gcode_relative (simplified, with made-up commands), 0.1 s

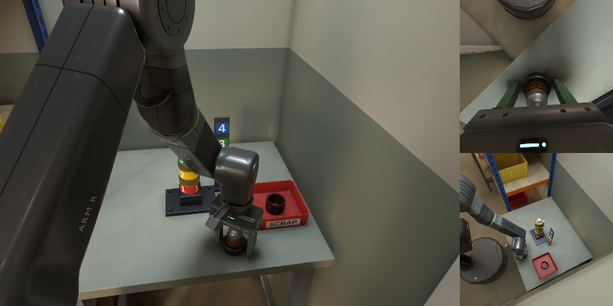R 497 -294 16, 0 0 -100, 55 84 0, 70. Base. Camera 18 -216 605, 82 -10 -56, -11 -99 3

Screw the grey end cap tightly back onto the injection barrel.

G91 G1 X-0.3 Y-0.5 Z0.0 A0.0 B0.0 C0.0 S45.6
